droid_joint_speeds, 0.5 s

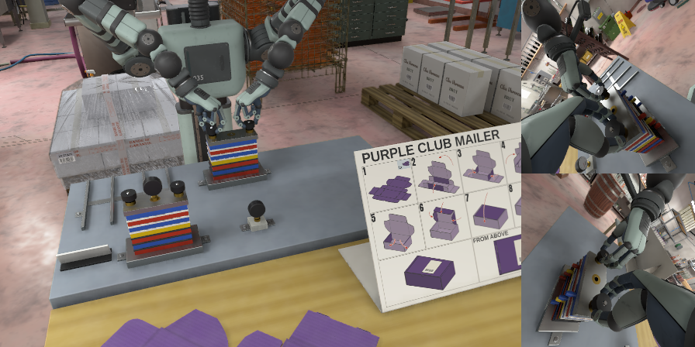R joints 147 29 39 126 16 -9 -52, 419 -52 169, 0 0 -100, 52 86 0, 25, tips 13 21 104, 20 58 105, 5 58 105, -9 35 49. L joints 143 29 37 117 9 -27 -73, 420 54 170, -1 0 -100, -14 99 0, 25, tips 14 -20 105, 21 -57 105, 5 -59 105, -8 -35 48. Torso joints 667. Base. Camera 1526 -210 648, -84 22 -49, 28 96 -4

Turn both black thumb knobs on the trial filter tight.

[0.27, -0.72, 0.23, 0.18, 0.73, 0.37, 2.24, 0.88, -0.001, 0.002, -0.002, 0.000, 0.000, 0.000, 0.000, 0.000, 0.000, 0.000, 0.001, -0.002, -0.25, -0.66, -0.21, -0.85, -0.48, -1.52, -1.49, 0.87, -0.002, 0.001, -0.002, 0.000, 0.002, -0.002, 0.000, 0.000, 0.000, 0.000, -0.002, -0.002, 0.000, 0.000, 0.000, 0.000]
